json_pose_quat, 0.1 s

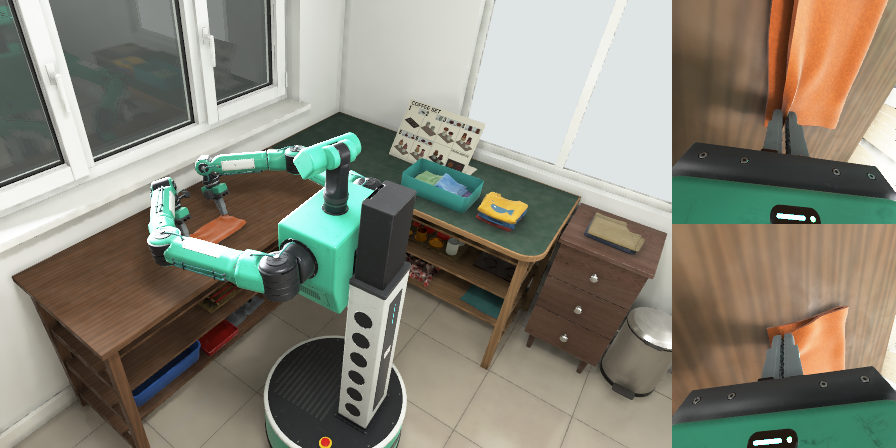R 677 -145 788, -38 1 -93, -93 3 38, 2. L 675 66 787, -38 0 -93, -93 1 38, 5. Base. Camera -541 1024 1963, 40 -70 -60, -85 -53 5
{"right": {"position": [0.677, -0.145, 0.788], "rotation": [0.134, 0.685, -0.703, -0.136], "gripper": 0.002}, "left": {"position": [0.675, 0.066, 0.787], "rotation": [0.135, 0.690, -0.698, -0.137], "gripper": 0.005}, "base": [0.000, 0.000, 0.000]}

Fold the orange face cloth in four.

{"right": {"position": [0.679, -0.145, 0.789], "rotation": [0.135, 0.685, -0.703, -0.137], "gripper": 0.012}, "left": {"position": [0.677, 0.065, 0.788], "gripper": 0.008}}
